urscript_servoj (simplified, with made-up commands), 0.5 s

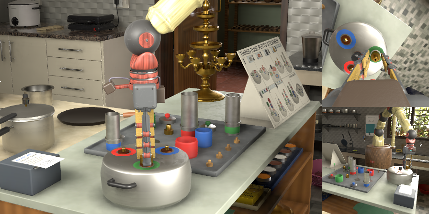R joints -46 35 25 70 0 50 -169, 505 499 128, -1 -1 -100, -58 81 0, 39. Torso joints 307. Base. Camera -153 1505 571, 50 -82 -26, -85 -52 -1
servoj([-0.8095, 0.6115, 0.4377, 1.2278, -0.0013, 0.8700, -2.9538])
rq_move(179)
set_torso([0.307])
set_base([0.000, 0.000, 0.0000])

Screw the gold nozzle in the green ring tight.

servoj([-0.8104, 0.6128, 0.4371, 1.2265, -0.0017, 0.8718, -2.9543])
rq_move(205)
set_base([0.000, 0.000, -0.0002])
